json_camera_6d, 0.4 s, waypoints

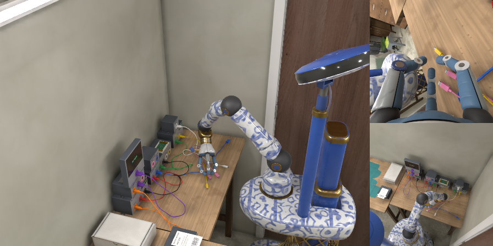R 121 254 1976, 6 96 -28, 0 28 96, 23, tips 0 -19 147, 17 10 147, -17 10 147. Base. Camera 2189, -4 -84 -54
{"arm": {"position": [0.121, 0.254, 1.976], "rotation": [-0.998, 0.061, -0.015, 0.002, 0.277, 0.961], "gripper": 0.023, "thumb": [0.000, -0.019, 0.147], "index": [0.017, 0.010, 0.147], "middle": [-0.017, 0.010, 0.147]}, "base": [0.000, 0.000, 0.000]}

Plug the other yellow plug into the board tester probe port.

{"arm": {"position": [0.113, 0.311, 1.975], "rotation": [-0.998, 0.060, -0.009, 0.007, 0.271, 0.963], "gripper": 0.023, "thumb": [0.000, -0.019, 0.147], "index": [0.017, 0.009, 0.147], "middle": [-0.017, 0.010, 0.147]}, "base": [0.000, 0.000, 0.000]}
